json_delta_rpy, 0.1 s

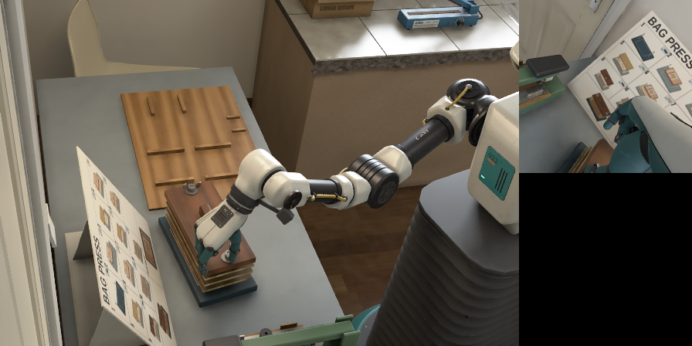R 748 -102 138, -1 0 -100, 99 17 -1, 38, tips 17 9 125, 15 79 125, 6 44 74, -10 40 66, -21 39 59. Base. Camera 1247 706 1251, -43 -61 -67, -87 48 12

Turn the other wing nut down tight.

{"arm": {"position": {"x": -0.2, "y": -7.4, "z": -0.3}, "grip": 0.32}}
